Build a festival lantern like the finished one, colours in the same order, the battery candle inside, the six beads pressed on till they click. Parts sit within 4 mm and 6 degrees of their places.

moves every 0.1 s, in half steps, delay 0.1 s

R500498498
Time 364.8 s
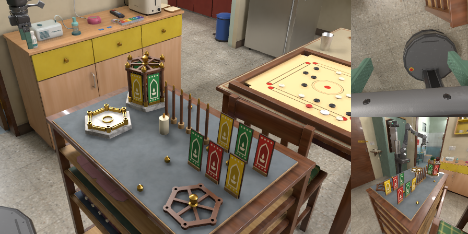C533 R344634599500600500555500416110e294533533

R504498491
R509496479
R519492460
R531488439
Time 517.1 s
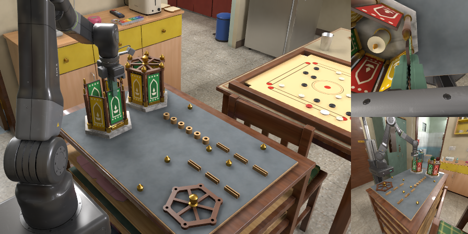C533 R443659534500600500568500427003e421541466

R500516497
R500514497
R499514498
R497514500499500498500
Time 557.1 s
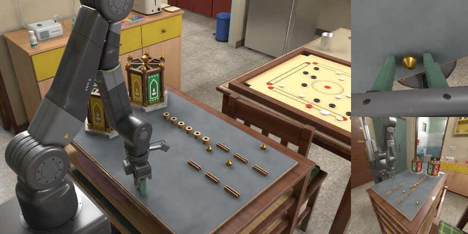C533 R474700454500600500542500409040e461550464

R499498498500500500460
hold
hold
hold
hold
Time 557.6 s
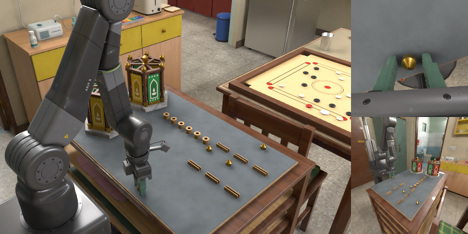C533 R474700454500600500542500409025e461550464

hold
R500496500
R498486501
R495472504
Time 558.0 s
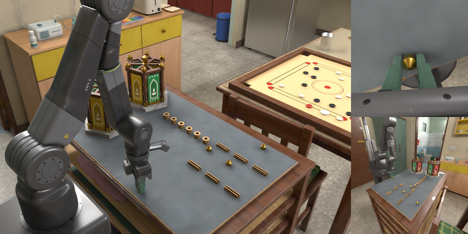C533 R474699454500600500542500409020e461550463

R480456523
R463444547
R451440564
R446442571
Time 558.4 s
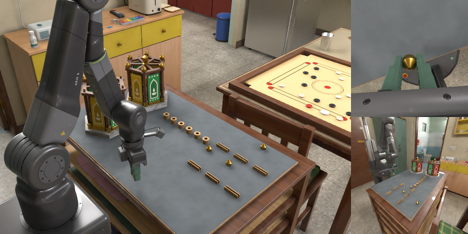C533 R469689461500600500542500409020e449542458

R444446575
R443448576
R443450576
R443450579
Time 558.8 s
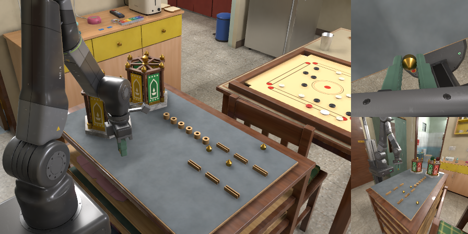C533 R459679475501600500542499409020e431535451

R444450580
R443450579
R443452579
R443452579
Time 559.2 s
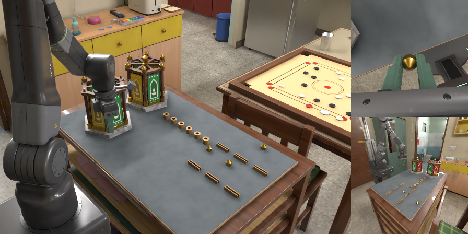C533 R444667494501600500542499409020e422533446

R444454578
R444454578
R443454579
R443454579
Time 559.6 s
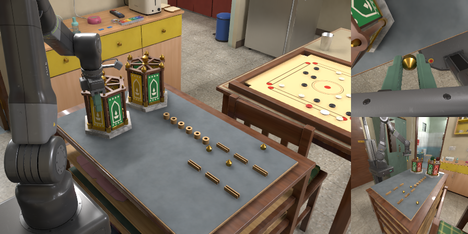C533 R432657511501600500542499409020e417533447

R446458576
R448462572
R456472560
R468484543
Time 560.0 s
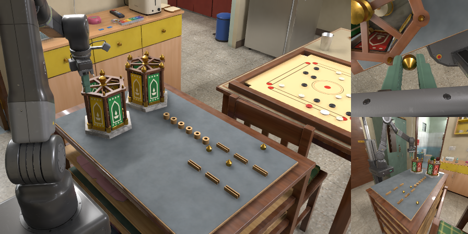C533 R420648528500600500542499409020e413535452

R481500525
R493512511
R498512501
hold
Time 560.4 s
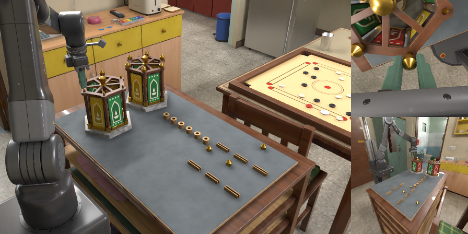C533 R416649533500600500542500409020e411537457

R500500497
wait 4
R503498498
hold
hold
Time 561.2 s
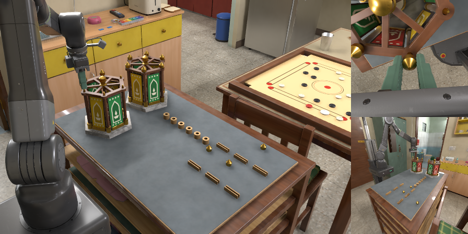C533 R417649533500600500542500409020e411537457

R500498497
hold
R500504497
R500514497
R500520497
R500520497
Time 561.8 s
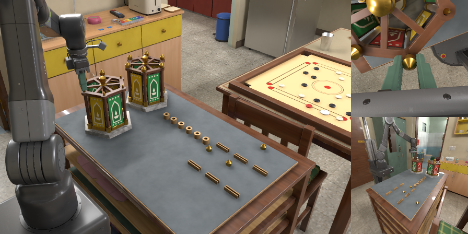C533 R416651533500600500542500409020e411537458

R500514497500500500510
R500506497500500500509
hold
hold
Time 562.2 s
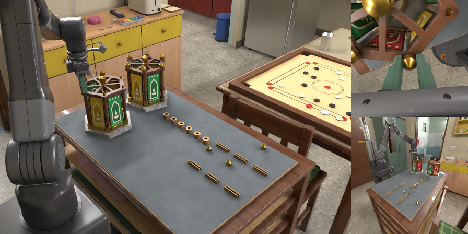C533 R416653533500600500542500409026e411538460

hold
hold
R503482498
R502456499
R500452497501502502471
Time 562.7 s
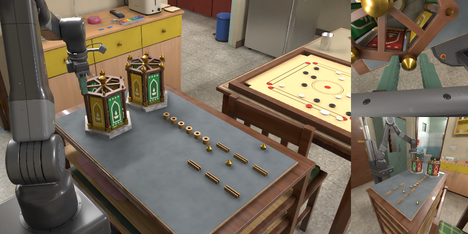C533 R416653533500600500542499409029e411538459

R500474497
R500494497500500500500
hold
R502504499
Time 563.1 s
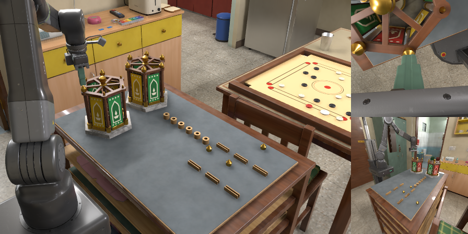C533 R416647533500600500542500409000e411536456

R502514499
R500520497
R502524496
R502528496
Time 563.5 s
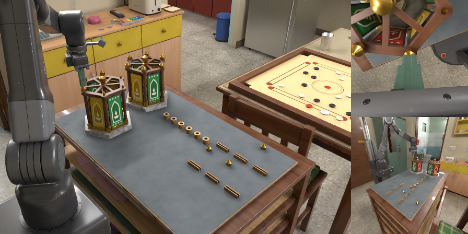C533 R416648533500600500542500409000e411537457

hold
hold
R500510497
R505496496
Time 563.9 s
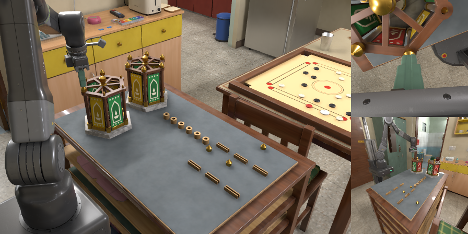C533 R416648533500600501542501409000e411537457

R528484493
R557476485
R582492478
R598516473500500500540
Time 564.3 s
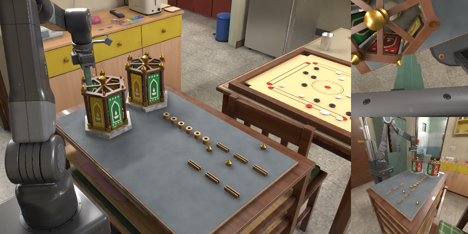C533 R425645531500600500542500409000e414536454

R604530474
R604534474
R603536475
R604536474
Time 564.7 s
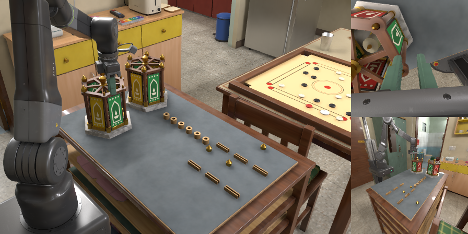C533 R447652525499600500542500409032e421536456

R604538474
R603538475
R603538475
R601538473
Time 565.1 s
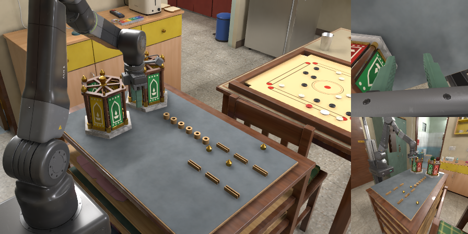C533 R469660520499600500542500409040e431539461

R601540473
R601540476500500497500
R600540474
R600538474
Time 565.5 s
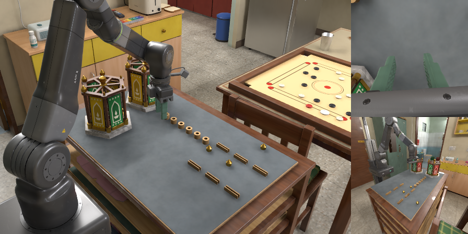C533 R491669515500600500542500409040e444545467

R600540474
R600542474
R598542473
R595542475
